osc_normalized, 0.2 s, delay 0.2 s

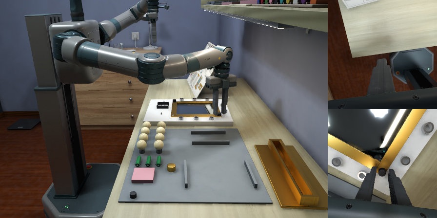R 736 -240 48, 0 0 -100, 93 36 0, 29. L 402 339 301, 0 0 -100, 0 -100 0, 0. Base. Camera 557 -1406 512, -6 93 -36, 100 5 -3

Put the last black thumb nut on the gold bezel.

[-0.069, -0.114, 0.121, 0.004, -0.001, 0.098, 0.50, 0.000, 0.000, 0.000, 0.000, 0.000, 0.000, 1.00, 0.000, 0.000, 0.000]
